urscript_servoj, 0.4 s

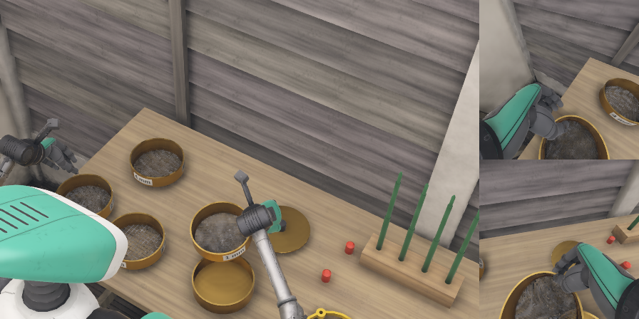R joints 62 40 -62 100 -139 63 -83, 597 -74 106, 11 59 -80, 87 -44 -21, 0, tips 13 40 123, 21 50 124, 4 54 125, -12 50 120, -28 50 110. L joints 3 37 20 112 37 -76 64, 501 412 88, 32 -48 -82, -61 -77 21, 30, tips 15 -24 125, 21 -70 125, 4 -69 125, -12 -70 122, -27 -72 109. Torso joints 239. Camera -303 -571 1457, 58 34 -74, 53 -85 2
servoj([1.0744, 0.7038, -1.0746, 1.7382, -2.4182, 1.1062, -1.4448]) # right
rq_move(255) # right
set_thumb([0.013, 0.040, 0.123]) # right
set_index([0.021, 0.050, 0.124]) # right
set_middle([0.004, 0.054, 0.125]) # right
set_ring([-0.012, 0.050, 0.120]) # right
set_little([-0.028, 0.050, 0.110]) # right
servoj([0.0520, 0.6409, 0.3411, 1.9531, 0.6381, -1.3275, 1.1178]) # left
rq_move(176) # left
set_thumb([0.015, -0.024, 0.125]) # left
set_index([0.021, -0.070, 0.125]) # left
set_middle([0.004, -0.069, 0.125]) # left
set_ring([-0.012, -0.070, 0.122]) # left
set_little([-0.027, -0.072, 0.109]) # left
set_torso([0.239])

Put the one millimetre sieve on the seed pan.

servoj([0.9563, 1.0052, -1.0233, 2.0584, -2.3762, 1.0847, -1.3747]) # right
set_thumb([0.023, 0.074, 0.104]) # right
set_index([0.019, 0.032, 0.115]) # right
set_middle([0.005, 0.042, 0.119]) # right
set_ring([-0.012, 0.048, 0.119]) # right
servoj([0.0521, 0.6408, 0.3404, 1.9527, 0.6367, -1.3273, 1.1182]) # left
rq_move(175) # left
